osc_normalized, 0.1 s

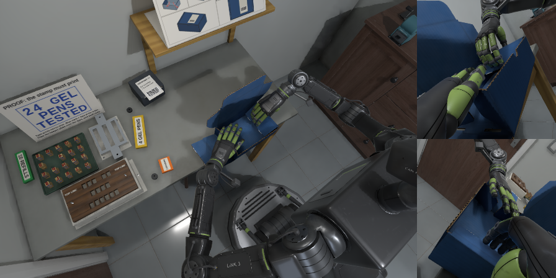R 446 -97 782, -1 21 -98, -2 98 21, 55, tips 15 13 124, 21 83 125, 4 83 125, -13 81 122, -27 83 109. L 426 95 745, 15 -51 -85, -47 72 -51, 29, tips 54 -104 75, 27 -144 97, 5 -153 102, -18 -145 97, -40 -123 85. Base. Camera 223 429 1668, 29 -28 -91, -59 -81 6

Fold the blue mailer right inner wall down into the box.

[0.005, -0.009, -0.026, -0.070, -0.006, 0.023, -0.08, 0.000, 0.006, 0.000, 0.000, 0.000, 0.000, 0.000, 0.000, 0.000, 0.000, -0.006, 0.000, 0.000, -0.007, 0.000, 0.000, 0.000, 0.000, 0.000, 0.000, 0.000, 0.38, 0.000, 0.000, 0.000, 0.000, 0.000, 0.000, 0.000, 0.000, 0.000, 0.000, 0.000, 0.000, 0.002, 0.007, 0.004, 0.000, 0.000, 0.000]
